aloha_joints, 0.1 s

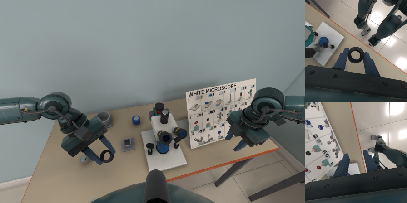R joints 97 70 -110 121 -95 76 -54, 371 -297 184, 0 1 -100, -96 -27 0, 37. L joints 95 67 -108 130 -72 62 -89, 297 159 216, -20 -45 -87, -63 74 -24, 39. Torso joints 459. Base. Camera 113 2 615, 75 2 -66, 2 -100 0
[1.650, 1.163, -1.877, 2.263, -1.248, 1.074, -1.547, 0.35, 1.691, 1.226, -1.927, 2.115, -1.655, 1.333, -0.949, 0.33, 0.459, 0.000, 0.000, 0.000]

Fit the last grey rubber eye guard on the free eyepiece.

[1.737, 1.048, -1.851, 2.346, -1.339, 0.970, -1.235, 0.00, 1.687, 1.226, -1.930, 2.114, -1.659, 1.328, -0.950, 0.33, 0.461, 0.000, 0.000, 0.000]
